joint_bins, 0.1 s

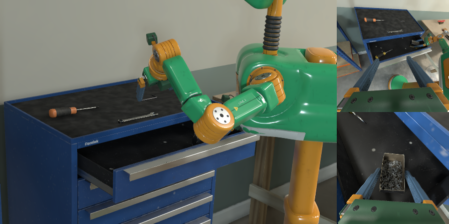R joints -34 7 70 97 -105 81 -79, 181 -393 871, 66 11 -74, 17 -98 1, 71. L joints 67 54 -31 110 -68 86 -1, 356 85 1187, 15 -75 -64, -86 -42 28, 80. Torso joints 879. Camera 254 1531 1613, 4 -95 -32, -100 -6 5

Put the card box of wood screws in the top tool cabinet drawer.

128 128 128 128 128 128 128 212 128 128 128 128 128 128 128 255 128
